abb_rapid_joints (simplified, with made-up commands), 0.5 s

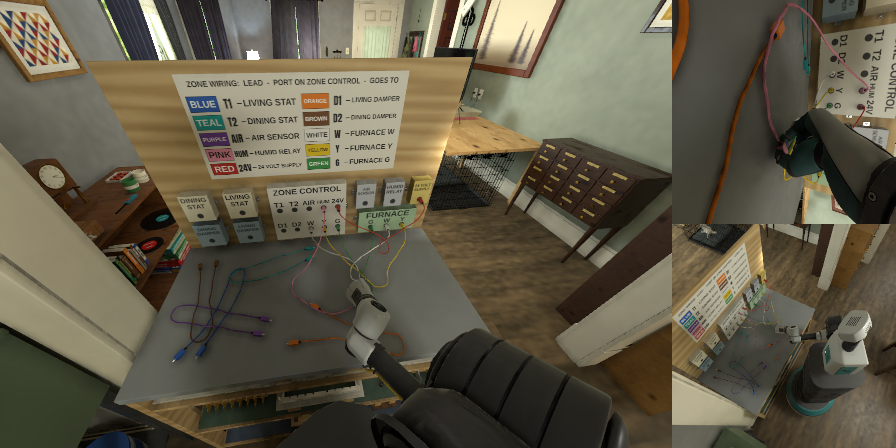R joints -20 16 107 -29 -49 2, 352 -413 864, 8 -68 -73, 99 11 0, 0, tips 16 41 123, 16 63 125, 6 44 70, -10 40 62, -21 40 55. Torso joints 440. Base. Head -38 39. Camera 58 -56 1554, 61 -47 -63, -61 -79 0
MoveAbsJ [-20.2,16.3,107.0,-29.1,-49.0,1.8], v10, fine, tool0;
g_MoveTo 0.0;
Set_thumb [15.8,40.5,122.5];
Set_index [15.6,63.0,124.7];
Set_middle [6.1,44.2,69.8];
Set_ring [-9.8,40.0,61.5];
Set_little [-20.8,39.8,55.4];
Set_torso [440.3];
Set_base [0.0,0.0,0.0];
Set_head [-37.6,39.1];

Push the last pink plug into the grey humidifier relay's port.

MoveAbsJ [-14.3,21.9,117.1,-16.3,-65.9,-15.9], v150, fine, tool0;
Set_thumb [16.8,54.5,117.5];
Set_index [18.9,45.4,119.1];
Set_middle [6.2,44.2,64.9];
Set_ring [-9.7,40.9,56.9];
Set_little [-21.1,40.6,52.2];
Set_base [-0.1,0.0,0.0];
Set_head [-37.7,39.1];
